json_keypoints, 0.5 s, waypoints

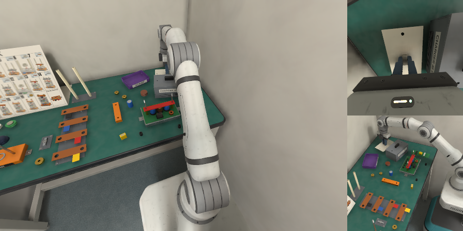R 753 -104 55, 1 0 -100, -97 26 -1, 13. Camera -4 124 555, 60 -22 -77, -34 -94 0
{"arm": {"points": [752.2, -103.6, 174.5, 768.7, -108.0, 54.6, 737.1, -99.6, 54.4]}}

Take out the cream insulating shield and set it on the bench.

{"arm": {"points": [751.8, -103.0, 134.5, 762.5, -105.8, 14.6, 743.2, -100.7, 14.4]}}
